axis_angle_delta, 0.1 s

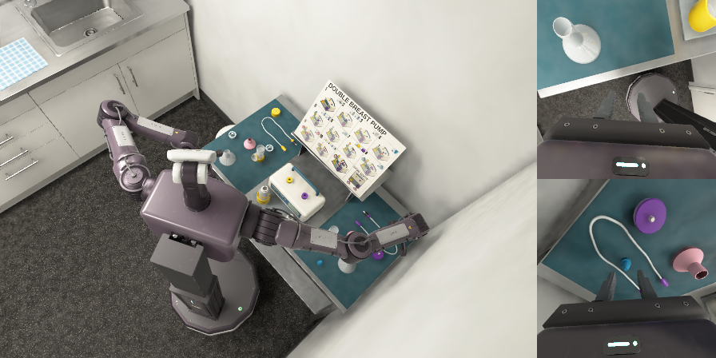R 358 -707 57, 23 11 -97, -45 90 0, 38. L 352 100 64, 14 -25 -96, -76 -65 5, 39. Base. Camera -300 -266 1553, 44 8 -90, 31 -95 7

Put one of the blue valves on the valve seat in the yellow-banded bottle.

right position: 0.0 0.0 -1.8; rotation: 0.02 -0.03 -1.00 0.3
left position: 0.0 0.0 0.0
base: 0.0 0.0 0.0
